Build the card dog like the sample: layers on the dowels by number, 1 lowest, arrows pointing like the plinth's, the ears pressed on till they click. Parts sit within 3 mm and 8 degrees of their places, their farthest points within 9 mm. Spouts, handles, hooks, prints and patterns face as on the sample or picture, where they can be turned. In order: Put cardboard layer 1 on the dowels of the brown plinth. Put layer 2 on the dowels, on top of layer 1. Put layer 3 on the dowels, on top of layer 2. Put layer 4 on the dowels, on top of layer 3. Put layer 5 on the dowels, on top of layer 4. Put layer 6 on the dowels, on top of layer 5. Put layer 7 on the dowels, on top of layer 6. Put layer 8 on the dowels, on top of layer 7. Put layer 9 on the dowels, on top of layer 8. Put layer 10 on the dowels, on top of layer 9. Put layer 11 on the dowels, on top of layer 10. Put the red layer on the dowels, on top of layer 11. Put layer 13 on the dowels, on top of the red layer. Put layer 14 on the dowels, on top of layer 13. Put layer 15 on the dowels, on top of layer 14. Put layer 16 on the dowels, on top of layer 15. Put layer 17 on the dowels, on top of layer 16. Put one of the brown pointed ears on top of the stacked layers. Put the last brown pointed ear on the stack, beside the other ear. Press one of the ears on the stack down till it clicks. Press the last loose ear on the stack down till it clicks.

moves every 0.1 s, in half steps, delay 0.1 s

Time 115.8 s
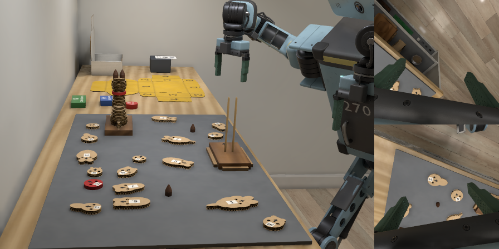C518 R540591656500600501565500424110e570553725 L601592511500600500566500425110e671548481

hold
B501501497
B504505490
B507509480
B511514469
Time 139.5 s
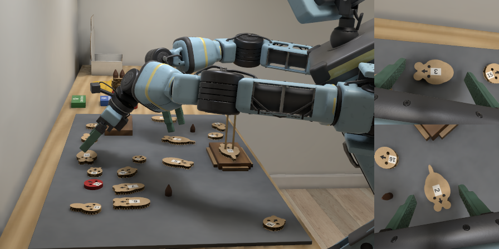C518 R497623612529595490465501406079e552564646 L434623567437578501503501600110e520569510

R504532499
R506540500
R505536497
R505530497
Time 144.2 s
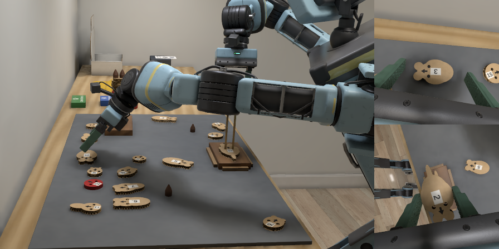C518 R535588575501595469400500497056e570533660 L434623567437578501503501600110e520569510

hold
hold
hold
R500508500
R500514500
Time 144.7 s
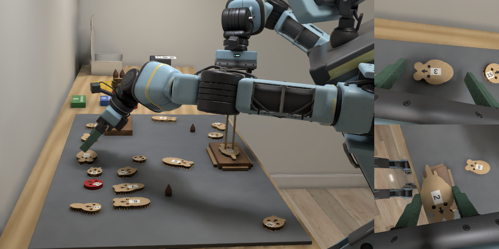C518 R535589575501595469400500497056e569533660 L434623567437578501503501600110e520569510

R500516500
R502514501501500498510
R502510501501500498506
hold
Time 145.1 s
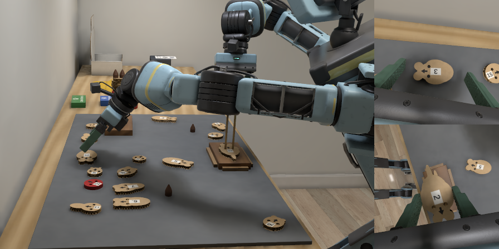C518 R535591575501595470400500497060e569534660 L434623567437578501503501600110e520569510

hold
R499496502
R498484501
R498470501496500501500
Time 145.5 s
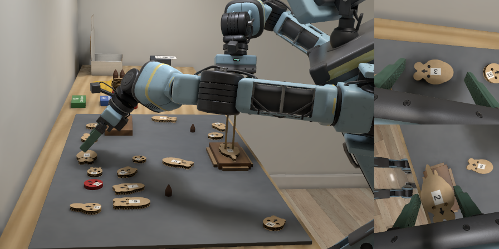C518 R535591575502595470400501497062e569535660 L434623567437578501503501600110e520569510

R500474506479500500500
R500486513461500499476e528546567
R497496518450500500500e533568577
R497498516450500500476e535574571
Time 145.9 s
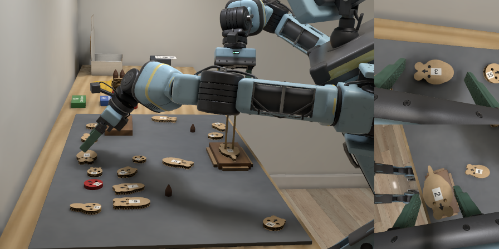C518 R535587576502590456400500497056e572539668 L434622567437578502503501600110e520569510

R499502510469500499500
R499502502
R501510498
R501524498
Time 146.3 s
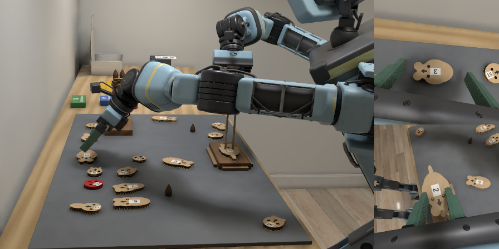C518 R535587579502577436400500497032e577549677 L434623567437578501503501600110e520569510

R500546500
R499566502
R500584500
R500596500e491536502 L498504499
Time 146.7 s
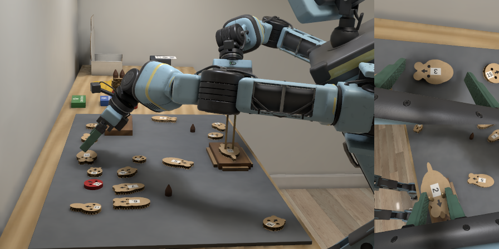C518 R535595578502577436400500497032e576553678 L434622567437578501503501600110e520569510

R500598500e488538498 L494516500
R500594500e490538497 L489530501
R500578500 L485536500
R500562500 L485538500
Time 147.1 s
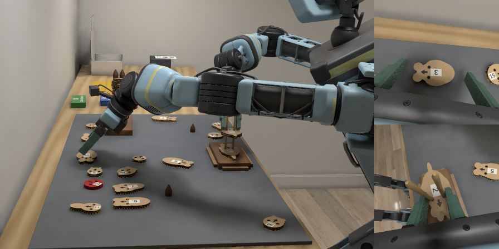C518 R535614578502576436400500496032e574561678 L433626567437578501503501600110e520571512

R501542498 L490530499
R500528500 L494520500500500500471
R500516500 L496510499
hold
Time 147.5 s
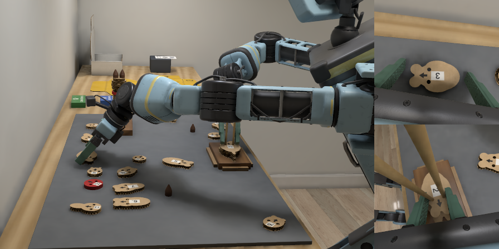C518 R535623578502577436400500497032e573566678 L431632567437578501503501600110e522575515

hold
L499500502
hold
hold
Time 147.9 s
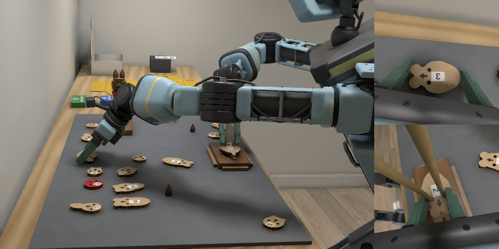C518 R535623578502577436400500497032e573566678 L431632567437578501503501600089e522576516

hold
R500500500
R500494500500500500532 L500498500
L502484501500504500500
R499496502 L508468502500510500500
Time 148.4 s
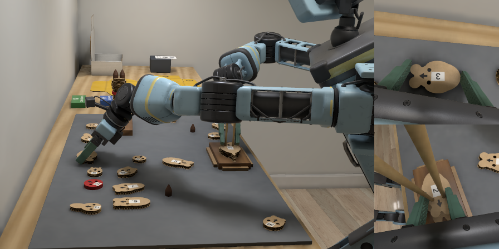C518 R535623578502576436400500497040e573566678 L431632567437578502504501600089e522576516

R498490512 L523454507501526498500
R494480527500506500500 L543450511501546496500
R480480552502522499500 L560446516499562496500
R467486576502540499500e553480539 L573446520499572496500
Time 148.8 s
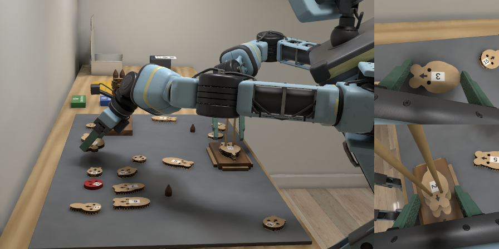C518 R534620583500577436400500500064e576565680 L437622569441579517528501596089e519569504

R452492596500554500500e566482545 L578448519499578498500
R445498607500564500500e570484540 L580450518499578498500
R441500612500568500497 L580450518499576498500
R441502612500568500500 L583456515499576498500
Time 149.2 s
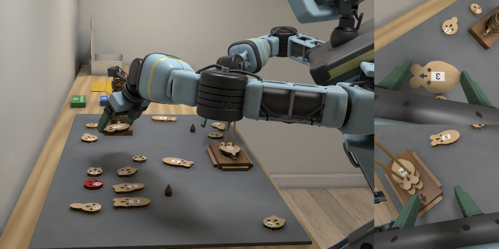C518 R523619604474577442409500542062e589561689 L454611573460580545575501566089e519565486

R441500614502568501500 L586454513500578500500
R442502616502568499500 L591456511500578500500
R446500617501568498500e528494511 L593456509501578498500
R448502618500568500500e517492505 L596458508501580498500
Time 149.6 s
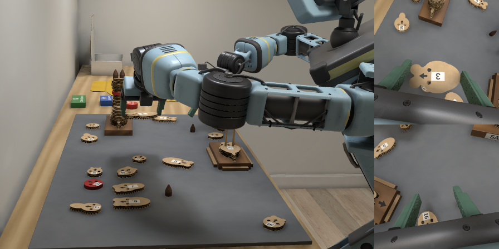C518 R511619629449578462441500581061e599560693 L473601576490580559599501515089e520565480

R450500619502568501500 L598460507502580499500
R454502620501568498500 L599462503502580499500
R457504615501564498500 L602462501502580499500
R463508602500558500500e481496492 L604464502501580496500
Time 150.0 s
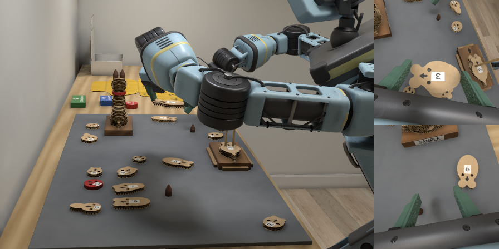C518 R501619655438578492487501599061e602560694 L493592577525579556591501458089e519566482

R473516569500540500500e480498492 L602468499501580496500
R481520536502520501500 L603472498501580498500e499490552
R490518512502508499500e490510497 L604478496501580498500e500488556
R496504501e496510499 L601478497501580498500e502488561
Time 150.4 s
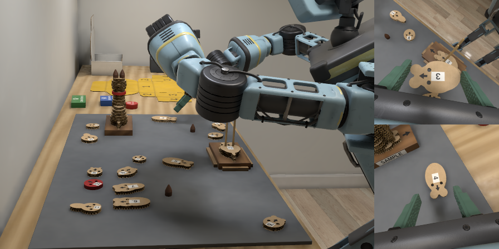C518 R495622668438578508512500599061e598560693 L516585577553578533552501414089e519564491

Re502504501 L593488495499572498500e503492559
L581490495498562499500e506474550
L556506496498544499500e506486529
L532512497501526498500e502496520
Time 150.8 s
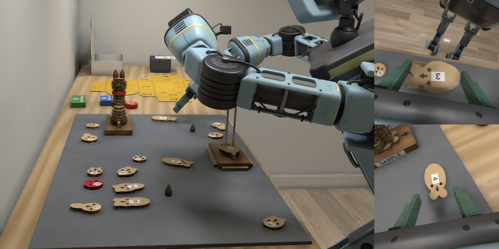C518 R495623668438578508513499599061e598561693 L535583576562578502504500400089e519561502

L513512500501512498500e501506504
hold
L500502500
hold
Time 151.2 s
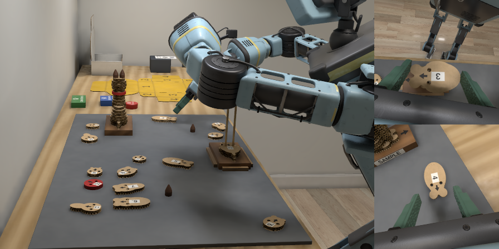C518 R495623668438578508513499599061e598562693 L537585576563577498495501400089e520561505

hold
L500508500
L499514502
L499516502
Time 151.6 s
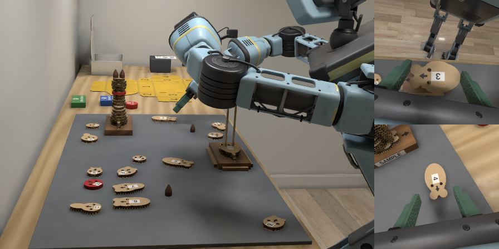C518 R495623668438578508513499599061e598561693 L537586576563578498496501400089e520561505

L500514500
hold
L500504500
hold
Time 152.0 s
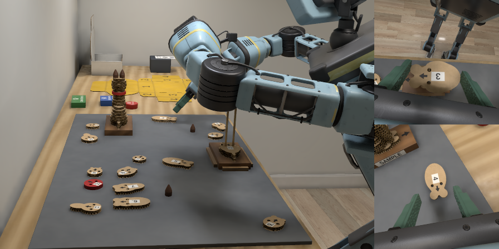C518 R495623668438578508513499599061e598561693 L537588576563578498496501400089e519563504

hold
L500508500
L500514500
L500516500
L500514500500500500510
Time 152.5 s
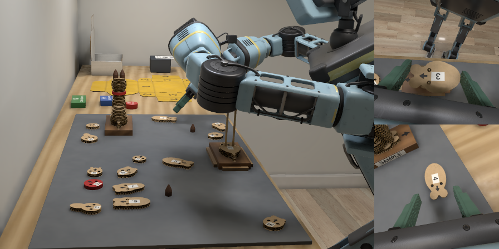C518 R495623668438578508513499599061e598561693 L537589576563577498496501400089e519563504

L500510500500500500506
hold
hold
L500496500
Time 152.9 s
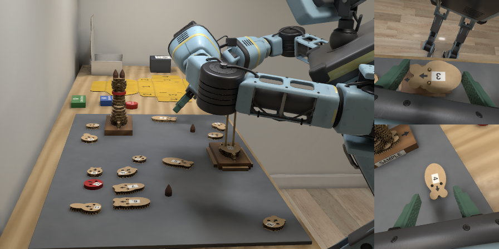C518 R495623668438578508513499599061e598561693 L537591576563577498495501400095e519565504

L500482500
L499472502
L492478512
L488492519e506476521
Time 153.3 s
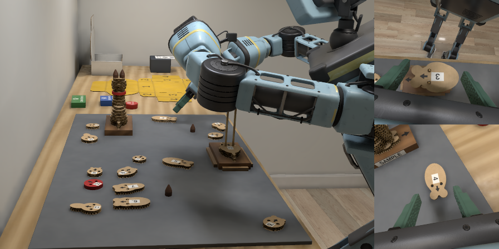C518 R495623668438578508513499599061e598561693 L537587576563577498496501400095e519563505

L492500514e505482512
L496500505
hold
L500498500499500502460
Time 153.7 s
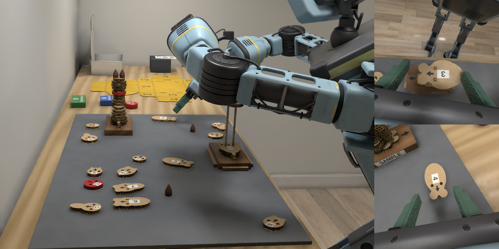C518 R495623668438578508513499599061e598561693 L535587579563577498496501400095e520560508

L500500500499500502460
L500500500500500500460
L500500500500500500460
L500500500500500500460
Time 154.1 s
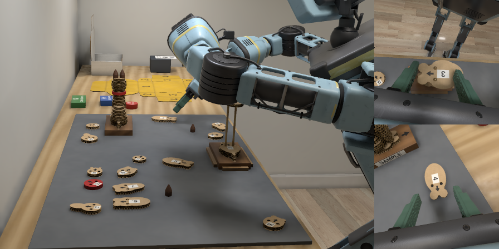C518 R495623668438578508513499599061e598561693 L535587579563578498496500400057e520560508

hold
hold
hold
L500502500
L500510500
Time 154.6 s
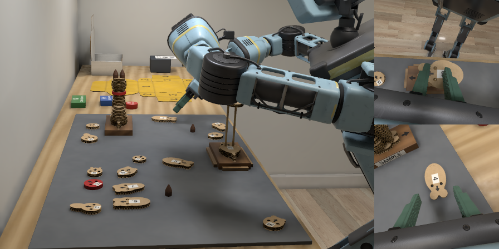C518 R495623668438578508513499599061e598561693 L535587579563578498496500400024e520560508

L500524500
L500542500
L500560500
L500580500
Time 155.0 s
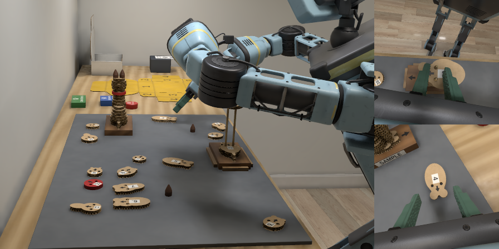C518 R495623668438578508513499599061e598561693 L535591579563578498495501400024e520562507

R498504501 L500594500
R493516502 L502596501
R489528501500498500500 L502590501e500540494
R487534502 L502576501
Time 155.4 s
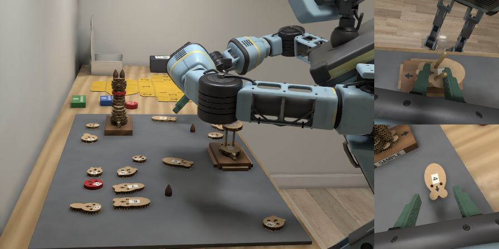C518 R495624668438578508513499599061e597561692 L535608579563578498496501400025e519572506

R487536502 L502560499
R489528501 L502544499
R494520500 L502530501
R498510501 L502518501
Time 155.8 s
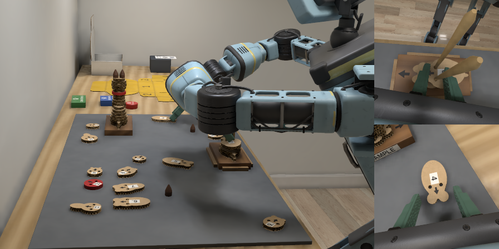C518 R492631668438578508512499599061e594564691 L535620579563578497495500400024e519578506

hold
R498500499 L500506500
R498500499500498500469
R500500500
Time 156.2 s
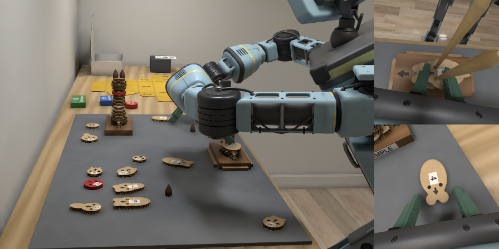C518 R492632668438578508512499599061e593565691 L536621579563578497495500400024e520578506

hold
hold
hold
hold
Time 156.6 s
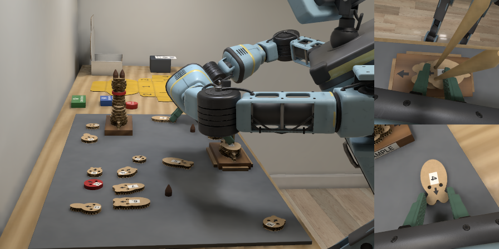C518 R492632668438578507511499599039e594565691 L536621579563578497495500400024e520578506

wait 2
L500500500
R500498500 L500496500500498500539
R501484498 L500494500
R502468492499496502500e506482502 L498494499
R509450469499482502500 L488490498500498500500
R517436443499468502500 L476484495499490502500
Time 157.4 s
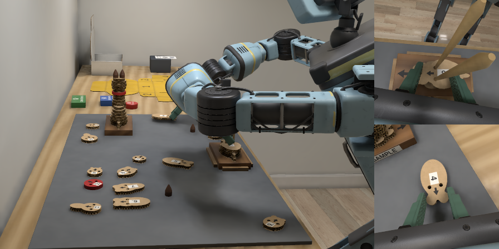C518 R492629667437578507510500600039e594563692 L535620579563578498496500400057e519578505

R527432418500454500500 L468484482499470502500
R532426401499444502500 L462486468499448504500
R539426393499440502500 L456492458498434506500
R542428394499438502500e509476498 L454496453498428506500
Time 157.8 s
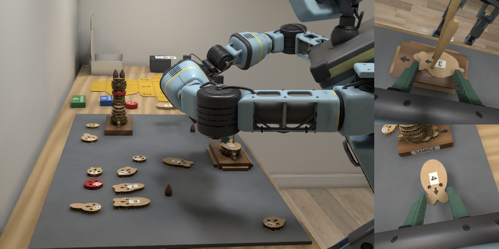C518 R497614651438577486478500598039e599558693 L529617575561579511518500402063e519576496

R546432395499436502500 L454498453499426504500e514492383
R551434394499436502500 L454500451499426504500e520484391
R553434393498436499500 L453500448497424503500
R557440394499436498500 L452504444498424501500
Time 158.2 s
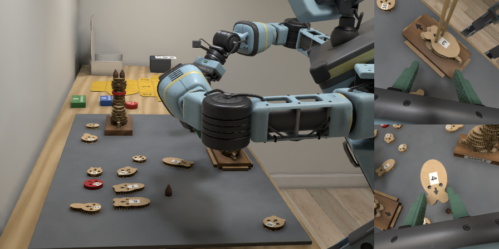C518 R507599628449576459437499577039e600554692 L519616565543581539567500426063e521574471

R559442394500434500500 L448498443498426501500
R563452396501432498500 L449502441496426501500
R565462396502432499500e445482467 L449502441498426501500
R563470400502434499500e441478459 L447502440498426499500
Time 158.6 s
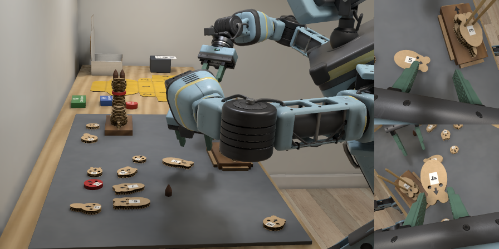C518 R520587606475576440408499538039e592552688 L508617552515583554596500473063e529571452

R558482413502442499500 L448502438498426499500
R547494433502452499500 L450502437498426499500
R530506457500468500500 L453500436500428500500
R516514475500484500500 L453502436500428500500e525492472
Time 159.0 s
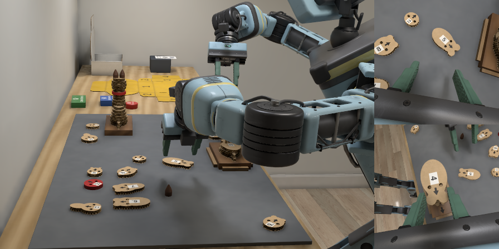C518 R532583587502578437400499495039e580549680 L497617538484584552596500528063e537569440

R507512490500494500500 L451502433498426499500e518492480
R502504499500498500500 L452502431499426498500e515492484
L456502432501426498500
L456504430500426500500
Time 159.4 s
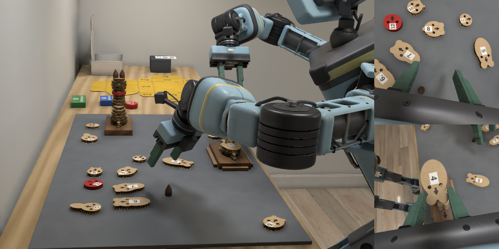C518 R534584584507578438401499488039e578550678 L487617524460584537567500574063e542567435

L459506429500424500500
L459504429500424500500
L462506432500428500500e488496513
L467512438500434500500
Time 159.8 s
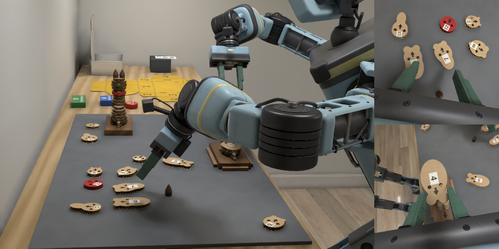C518 R534585584507578438401499488039e578549678 L478618508447584510518500598063e542568435

L473518456500454500500
L482524476498474499500
L492516491
L498506499
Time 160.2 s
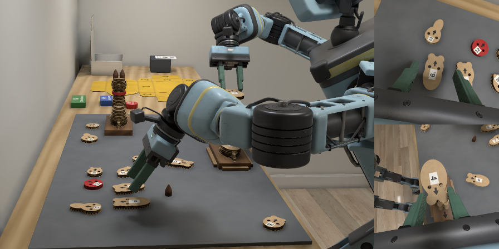C518 R534585584507578438401499488039e578549678 L472622498447584490482500598063e539568438

L500500500500500500500
hold
hold
R500508500
R500514500
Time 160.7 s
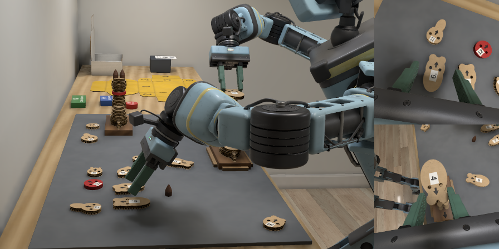C518 R534585584507578438401499488039e578549678 L471623498447584489481501598063e539569438

R500516500
R500514500
R501508498
hold
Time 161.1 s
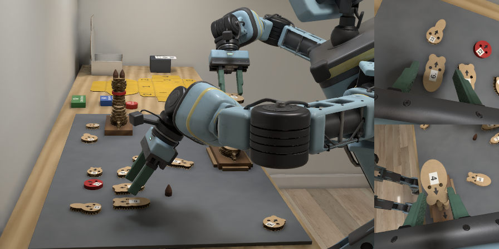C518 R534588584507578437401500488039e578551679 L472623498447584489481501598063e539569438

hold
R498508499
R498514499
R500516500
R500514500502500501510
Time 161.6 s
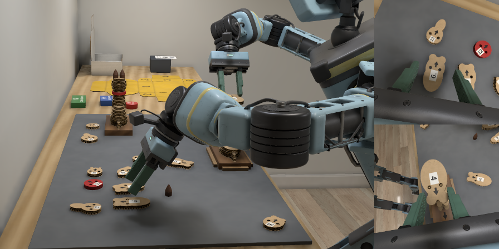C518 R534589584507578437401500488039e577551679 L472623498447584489481501598063e539569438

R500510500502500501506
hold
hold
R500498500
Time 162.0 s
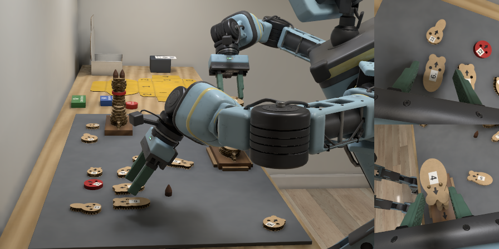C518 R534591584507578438401499487045e577552679 L471623498447584489481501598063e539569438

R500484500
R499470496
R502476480
R505492464501500498500
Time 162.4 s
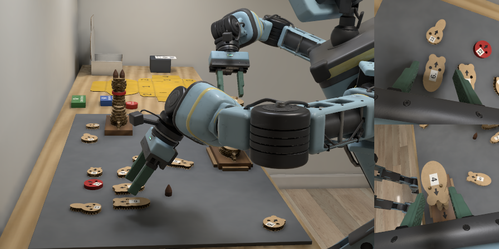C518 R534588584507578438401499488045e577551678 L472623498447584489481501598063e539569438

R502500471
hold
R500500500
R502500501498500499487
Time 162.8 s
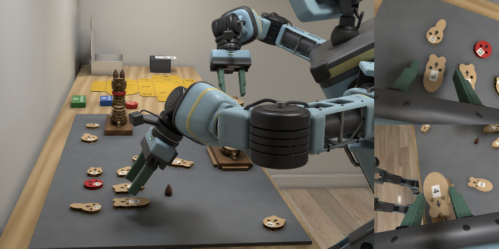C518 R535587578508578438401500488045e574549675 L471623498447584489481501598063e539569438

hold
R500500500500500500500
hold
R500502500
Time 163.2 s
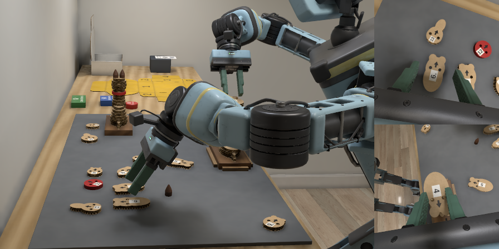C518 R535586578508578438401500488032e574550675 L472623498447584489481501598063e539569438

R500510500
R500522500
R499540502
R499556502e499518504
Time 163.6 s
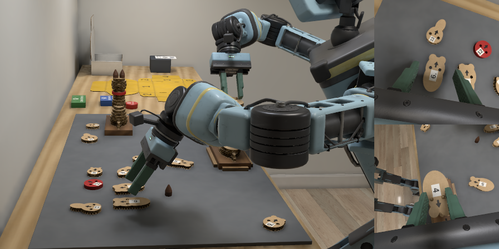C518 R535589578508578438401500488032e574551676 L472623498447584489481501598063e539569438

R498574499
R498586499
R500588500
R501582498
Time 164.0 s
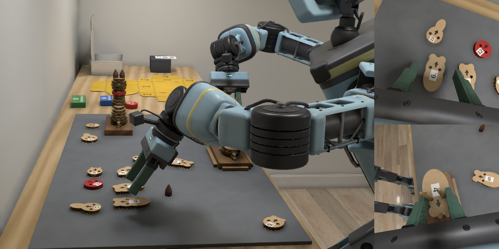C518 R535605579508578438401501488032e573556676 L472623498447584489481501598063e539569438

R501568498e492526498
R499552498e494516498 Le500496500
R498536499
R500524500
